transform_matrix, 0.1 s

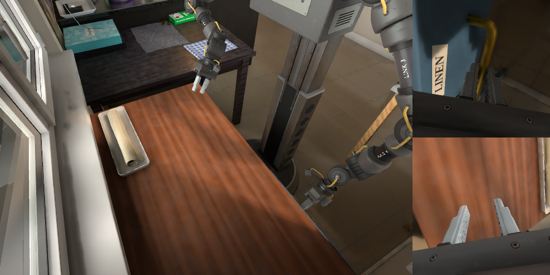R 363 -203 910, 58 16 -80, 81 -3 58, 40. L 254 458 702, 54 -3 -84, -84 4 -54, 12. Camera 783 602 1606, -32 -57 -76, -86 51 -1
right matrix: -0.069 0.815 0.576 0.363 0.987 -0.029 0.159 -0.203 0.146 0.579 -0.802 0.910; gripper: 0.040
left matrix: -0.054 -0.840 0.539 0.254 -0.999 0.044 -0.030 0.458 0.001 -0.540 -0.842 0.702; gripper: 0.012

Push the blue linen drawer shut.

right matrix: -0.068 0.815 0.575 0.364 0.987 -0.029 0.159 -0.203 0.146 0.579 -0.802 0.910
left matrix: -0.061 -0.837 0.545 0.264 -0.998 0.050 -0.034 0.456 0.001 -0.546 -0.838 0.702; gripper: 0.008
